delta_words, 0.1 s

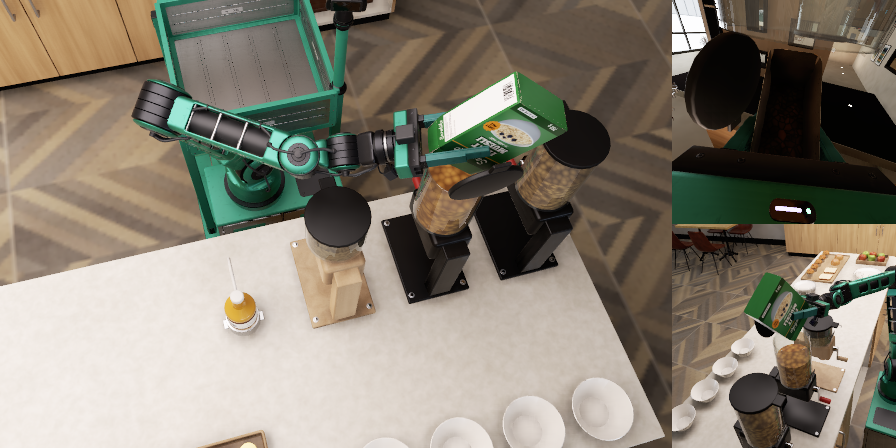R 319 1018 689, 94 -33 -2, 2 -2 100, 71. Camera 1612, 4 90 43, 100 -4 0

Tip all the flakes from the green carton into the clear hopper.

R left 2 up 3 tipright 1 close 10
